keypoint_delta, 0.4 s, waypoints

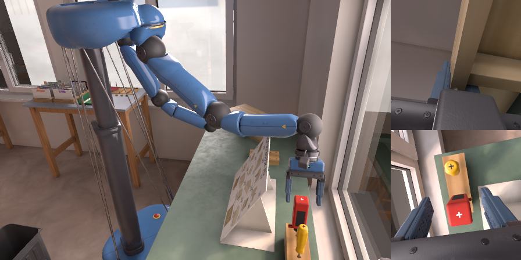R 293 602 680, -8 94 -34, -97 1 25, 76. L 237 715 1551, 86 1 51, 0 100 0, 19. Base. Camera 1648, -3 46 89, 100 6 0

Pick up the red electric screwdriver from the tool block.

R501580501499499499499499499 L500501501500480500500518499 B500500500
